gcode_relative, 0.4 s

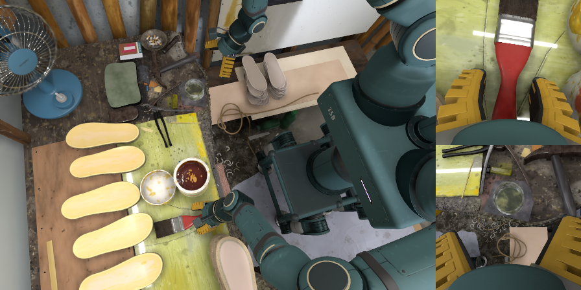R 411 -445 149, 57 8 -82, 14 -99 0, 87. L 589 40 17, 58 0 -81, 0 -100 0, 52. Camera 594 64 885, -15 -28 -95, -96 27 7

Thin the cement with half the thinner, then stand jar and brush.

T2 G91 G1 X0.4 Y0.2 Z-0.1 A0.0 B0.0 C0.0 S11.9
